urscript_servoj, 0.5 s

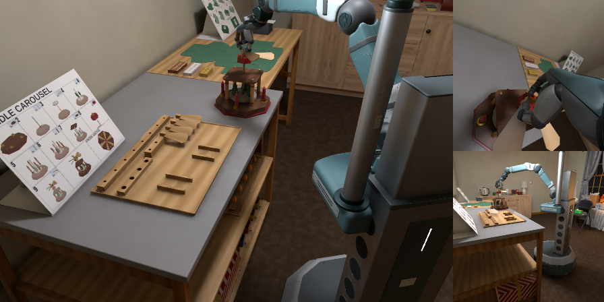R joints -25 30 69 44 7, 663 302 1013, -2 8 -100, 95 33 0, 8, tips 18 31 107, 18 62 108, 7 45 63. Torso joints 474. Base. Camera -701 617 1486, 82 -15 -56, -18 -98 -1
servoj([-0.4357, 0.5189, 1.1981, 0.7719, 0.1300])
rq_move(234)
set_thumb([0.018, 0.031, 0.107])
set_index([0.018, 0.062, 0.108])
set_middle([0.007, 0.045, 0.063])
set_torso([0.474])
set_base([0.000, 0.000, 0.0000])

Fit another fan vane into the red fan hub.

servoj([-0.3948, 0.5336, 1.1851, 0.7704, 0.1320])
rq_move(255)
set_thumb([0.018, 0.041, 0.102])
set_index([0.020, 0.051, 0.102])
set_base([0.000, 0.000, 0.0003])
